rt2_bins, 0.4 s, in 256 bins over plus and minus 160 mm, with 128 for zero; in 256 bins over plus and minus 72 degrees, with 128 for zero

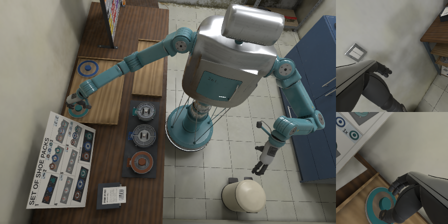R 384 -731 80, 0 -1 -100, 29 -96 1, 50, tips 15 14 124, 24 79 125, 6 79 125. L 445 251 270, 0 0 -100, -100 0 0, 96, tips 15 12 123, 21 -106 124, 4 -106 125. Base. Camera 766 -179 1176, -43 -3 -90, -27 96 9

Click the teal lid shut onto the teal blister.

0 122 112 124 129 127 126 123 128 128 128 128 128 128 128 128 128 128 128 128 128 128 128 0 128 128 128 128 128 128 128 128 128 128 128 128
